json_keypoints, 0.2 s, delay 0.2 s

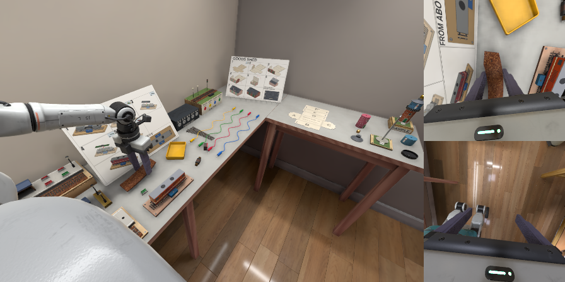R 345 -274 377, 0 0 -100, 0 -100 0, 128. L 348 563 23, 0 0 -100, 27 -96 0, 48. Base. Head 37 39. Camera 139 52 554, 62 47 -63, 60 -80 0
{"right": {"points": [345.0, -274.0, 496.5, 345.0, -200.1, 376.5, 345.0, -348.1, 376.6]}, "left": {"points": [347.5, 562.9, 142.7, 356.9, 530.4, 22.7, 338.4, 595.4, 22.7]}, "base": [0.0, 0.0, 0.000], "head": [0.649, 0.680]}

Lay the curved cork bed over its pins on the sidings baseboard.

{"right": {"points": [344.7, -274.2, 496.5, 344.8, -200.2, 376.5, 344.7, -348.2, 376.5]}, "left": {"points": [345.8, 555.8, 213.8, 349.0, 524.6, 93.8, 341.5, 586.9, 93.8]}, "base": [0.2, 0.0, 0.000], "head": [0.648, 0.679]}
